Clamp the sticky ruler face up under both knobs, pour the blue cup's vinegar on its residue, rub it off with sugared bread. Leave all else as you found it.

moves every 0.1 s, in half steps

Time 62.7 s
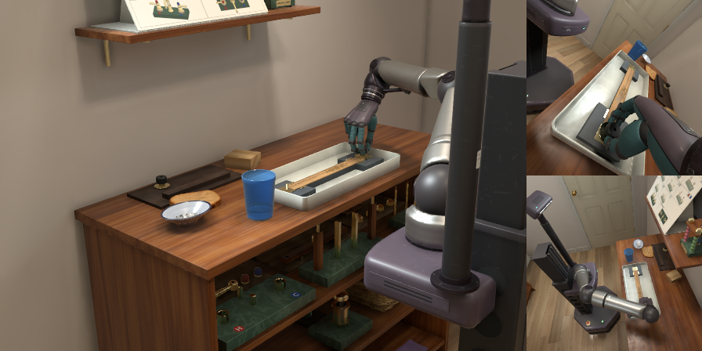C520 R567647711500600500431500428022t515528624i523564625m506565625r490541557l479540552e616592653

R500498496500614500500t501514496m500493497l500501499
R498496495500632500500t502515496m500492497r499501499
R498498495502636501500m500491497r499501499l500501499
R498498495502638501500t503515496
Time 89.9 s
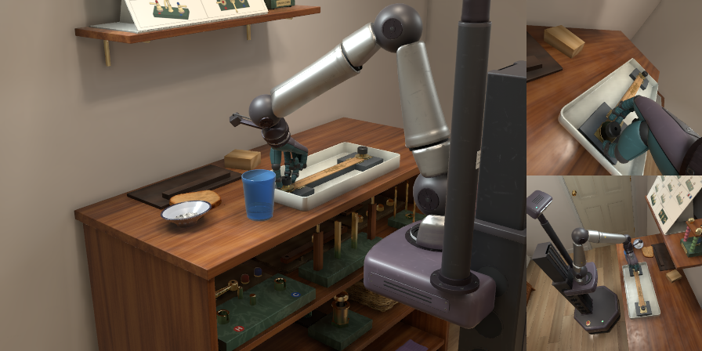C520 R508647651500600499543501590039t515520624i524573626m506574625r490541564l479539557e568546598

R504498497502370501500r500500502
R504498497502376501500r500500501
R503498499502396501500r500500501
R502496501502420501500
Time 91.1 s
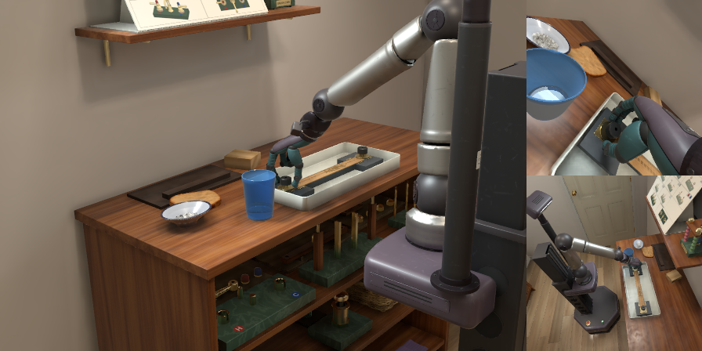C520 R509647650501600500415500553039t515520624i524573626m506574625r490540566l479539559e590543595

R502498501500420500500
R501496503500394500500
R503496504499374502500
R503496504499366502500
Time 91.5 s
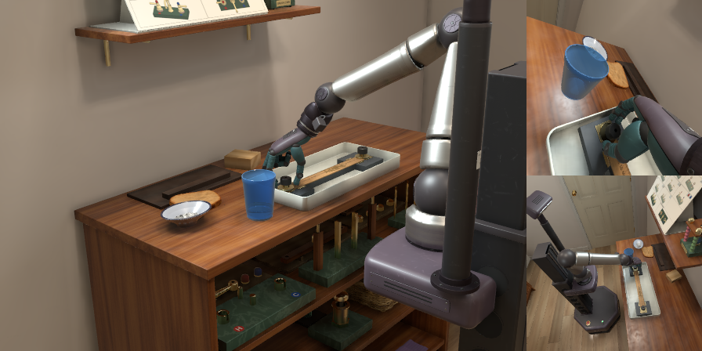C520 R509647650501600500400501497039t515520624i524573626m506574625r490540566l479539559e605553619

R504500502499364502500
R502502501499364502500
R502502501500364500500
R500502500501364498500t500504500i500494499m500496500
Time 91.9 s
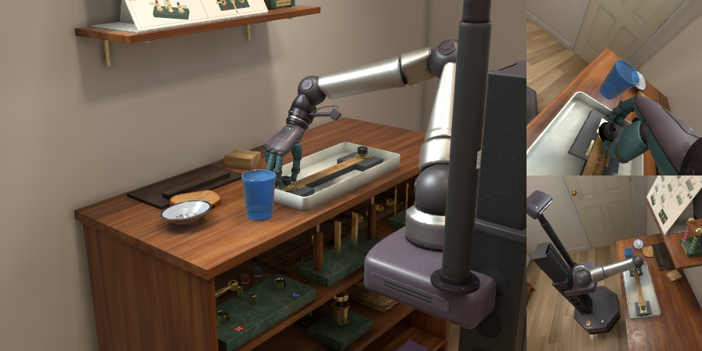C520 R509646651499600500435499424039t515520624i524573626m506574625r490540566l479539559e605574644

R501502498501364498500t500510500m500490500
R499502497501368498500i500494500m500495500
R499500497499406497500t500503500i500496500m500495500
R499500497500450496500t500498500i500497500m501500500
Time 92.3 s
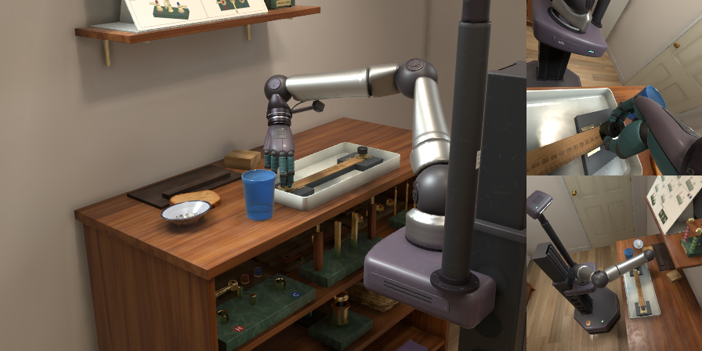C520 R509647651499600499505499400025t516527624i524567625m506567625r490540566l479539559e588585654

Rt499502499i500500499m500498499
Rt500510497i499498499m500496498r500500498l500500498
Rt500510498i499497499r500500497
R501498498500506500500t500508499i500497500l501500497
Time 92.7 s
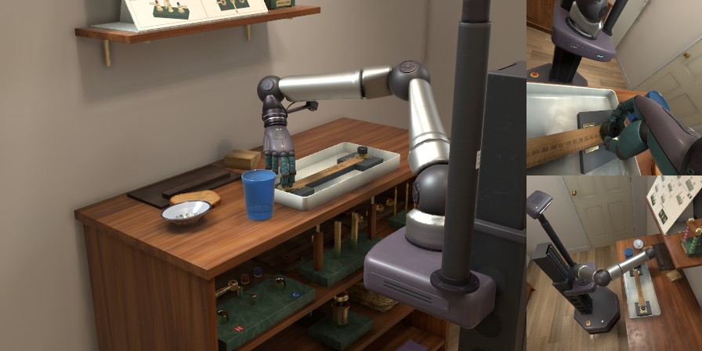C520 R509647651500600499513499401024t516528624i523566625m506566625r490540564l479539558e585586654

R502498496502542501500t500509498m500496499r500500497
R502498496502586501500t500511498i500496499m500495499r500500497l501501498
R502498496500618500500l500500498
R502498496500632500500t502513497i499496499r500500497l500500498
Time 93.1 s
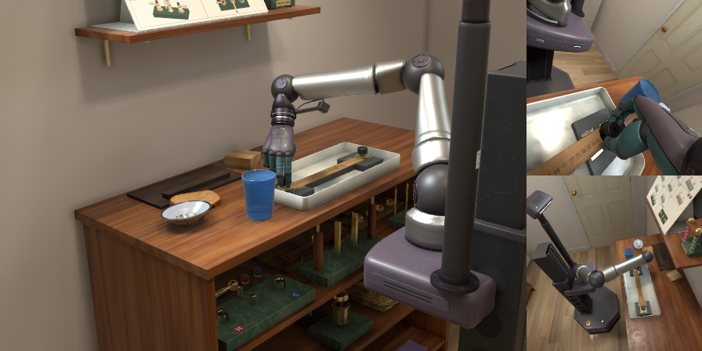C520 R509647651500600500472500404023t514528624i524565625m506566625r490540561l479540555e595580651

R502498496499636502500t503514496i499496499m500494498l500500498
R502498496499636502500t503516495i499495498m499493497r500501497l500501498
R500500496499636502500l500501498
R500500496500636500500t503517495i499493498m499491497r500501498l500501498
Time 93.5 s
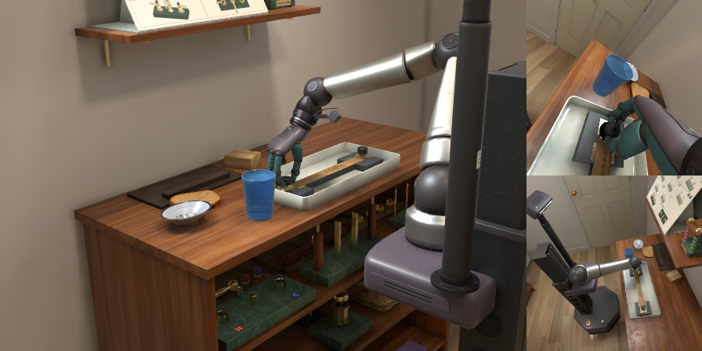C520 R509647651500600500415500447022t515528624i524565624m506565625r490540559l479540553e608564634

R498498495502638501500
R500500496502634501500r499501499l500501499
R500500496502612501500
R499498497502584501500
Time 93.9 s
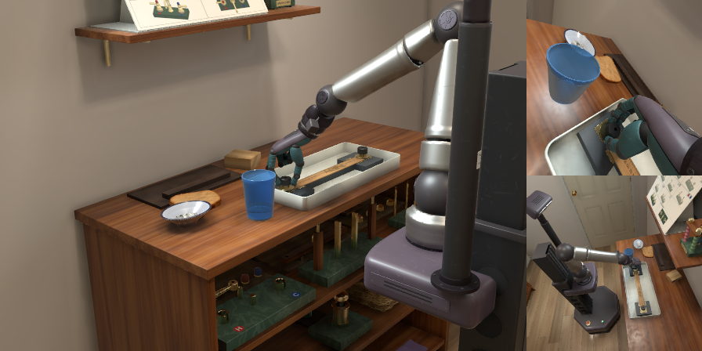C520 R509647650501600499403501526022t514528624i523564624m505565625r490541557l478541551e597546604

R501498498502564501500i499494499r500501499
R501498498502556501500
R500498496500554500500
R500498496500554500500
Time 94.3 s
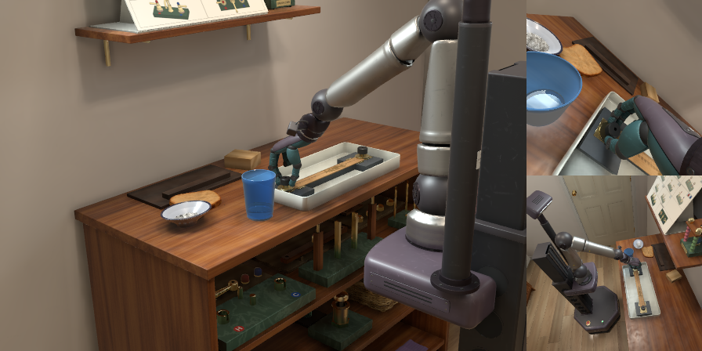C520 R509647650500600500422500563022t515528624i523565625m505565625r490542556l478542551e587542590

R500498496500554500500
R499498497501554498500
R499498497501554498500
R499498497501556498500e476502498
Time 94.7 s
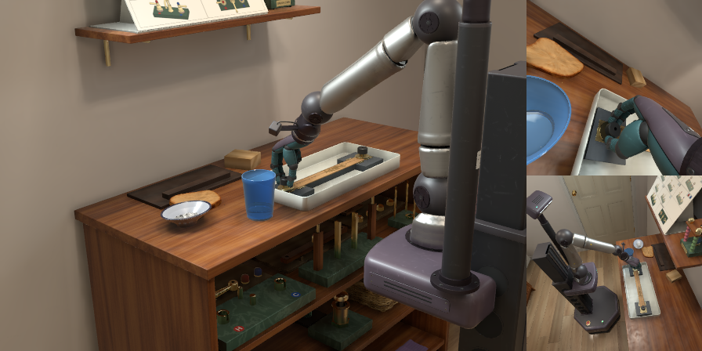C520 R509647650500600499450501587021t514529624i523565625m505566625r490542556l478542551e583542587

R499498497503576499500
R498498499501598498500
R498498499503618499500t504515496i499492498r500501500
R498498499501628498500
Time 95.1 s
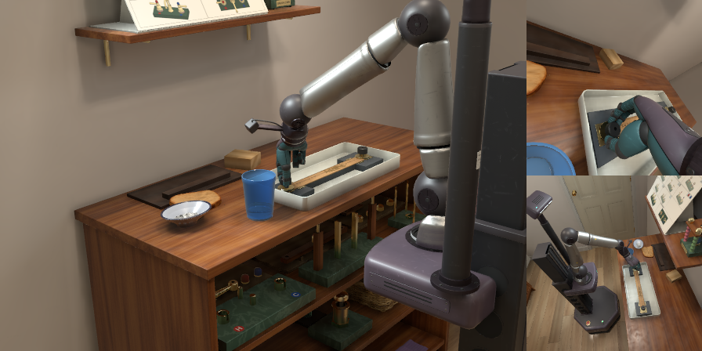C520 R509647650500600499493501600021t515529624i523565625m505566625r490542556l478542551e575543590

R498498499501634498500
R498498499501636498500
R498498499500636500500
R500498500498634499500t503513497i499493498m500492498
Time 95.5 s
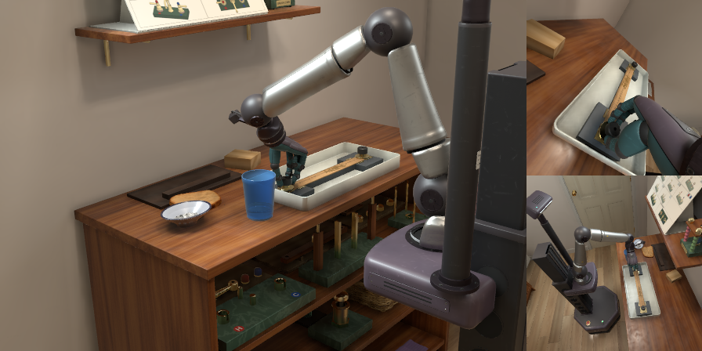C520 R509647651499600501575500566021t516529624i524565625m505566625r490543556l478542551e559549599

R501498498498604499500t501506499i499497499m500496499
R499498497498560499500t500499500i500501500m500501500
Rt500498500i500503500m500503500
R501498498498504499500t500496500i500504500m500504500
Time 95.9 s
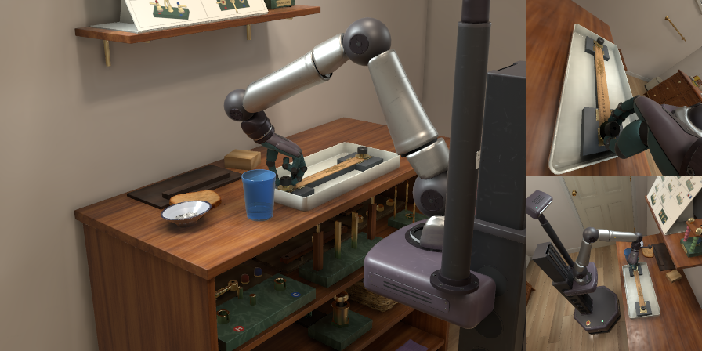C520 R508647651500600500597500525025t516528624i524567625m505568626r490543556l478542551e551554604

R501500498498466499500t500492500i500507500m500507500r500499502l500499501
R501500498500420500500i500507500m500505500r500498506l500499503
R502498496500384500500t499496500i500503500m501503500r500499504l500499503
R504496497500368500500r500497504l501498506
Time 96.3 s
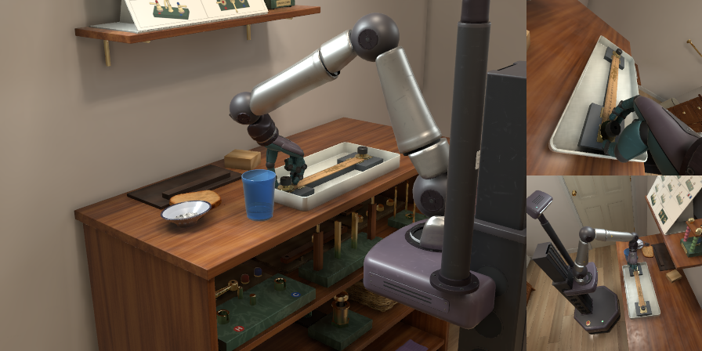C520 R508647650500600500581500559039t516521624i524574625m506574626r490541561l478541554e557550599

R504498497500364500500r500498504l500499503
R504498500502364501500l500500503
R504498497502368501500l500500502
R504498497502372501500r500501502
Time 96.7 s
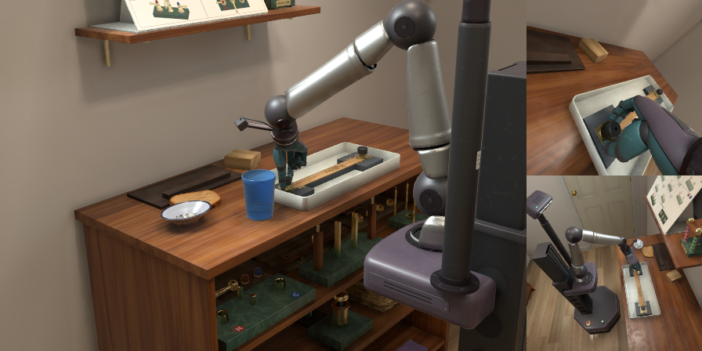C520 R508647650500600499511501599038t515521624i524573625m506574626r490539564l478540558e573544591

R504498497502386501500
R504498500502410501500l501500501
R504498500501432503500e532496495
R504498502499442502500
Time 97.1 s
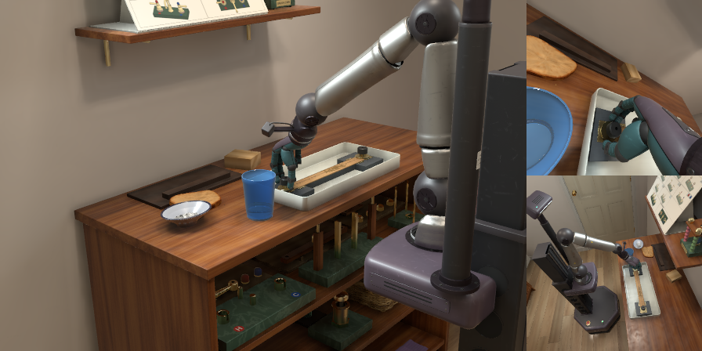C520 R509647650501600500457501590038t515521624i524573625m506574626r490540566l479539559e582542586

R504498502499446502500
R504498502502446501500e524502519
R504498502502446501500
R504500502502446501500
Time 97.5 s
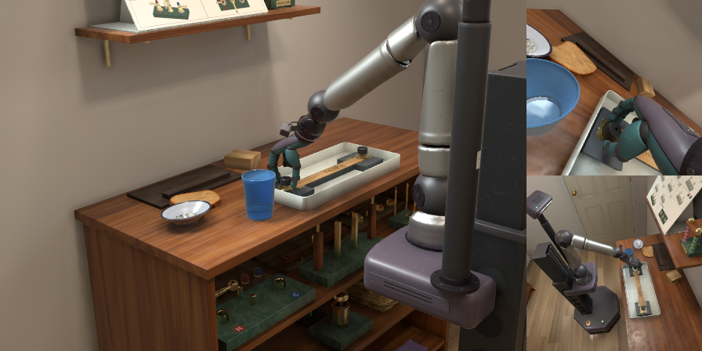C520 R509647650501600500427501568038t515521624i524573625m506574626r490540566l479539559e586542589

R503498504500446500500
R502498501500446500500
R502498501500434500500
R502498501499408502500
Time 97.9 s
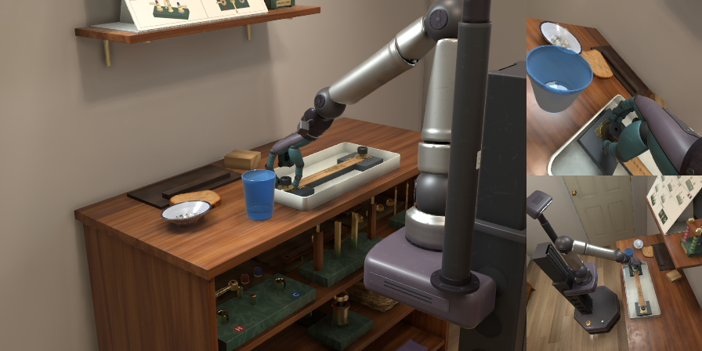C520 R509647650501600500410501545038t515521624i524573625m506574626r490540566l479539559e593544599

R504498502499384502500
R503496504499370502500
R503498504501364503500
R503500504500364500500
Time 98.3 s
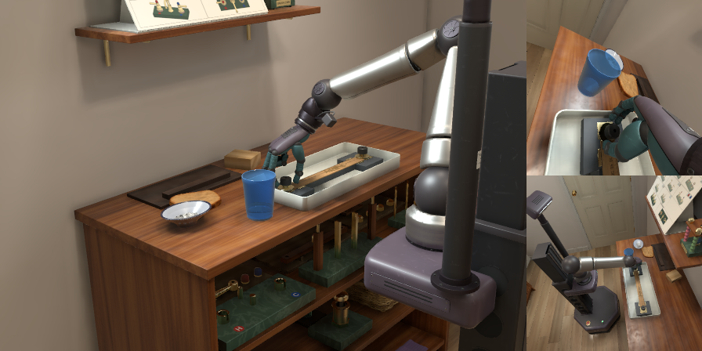C520 R509646650500600500406500467038t515521624i524573625m506574626r490540566l479539559e606559627

R503502504500364500500
R502502501500364500500
R500504500501364498500t500505500i500495500m500494500
R500504500501364498500
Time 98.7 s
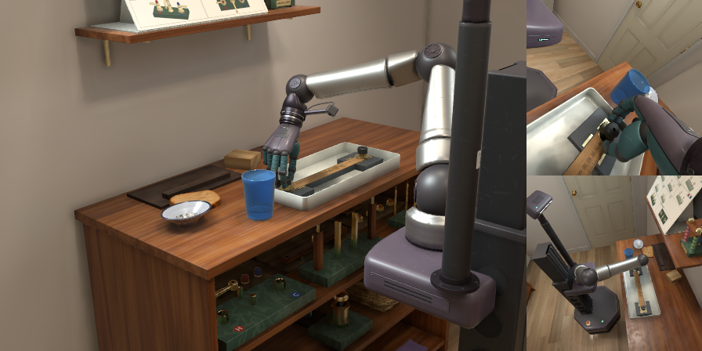C520 R509646651499600500461499408036t515521624i524573625m506573626r490540566l479539559e597576647

R498502499502384496500t500505500i500495500m500494500
R499500497499428497500t500505500i500495500m500494500
Rt500504500i500495500m500499500
R501498498501492498500t500502500i500499500m500498499
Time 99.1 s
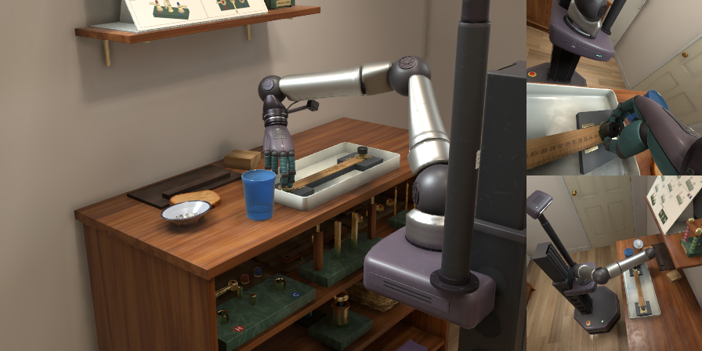C520 R509647651499600499512499401025t515527625i524566626m506566626r490540566l479539559e585583652

Rt501508498i499498499m500496498r500500498l500500499
R501500498t501514496i499495498m499493497r500500497l500500497
R501500498501522498500t501516495i499493498m499492497
R502500496500566500500t501516495i499492498m499490497r500500497
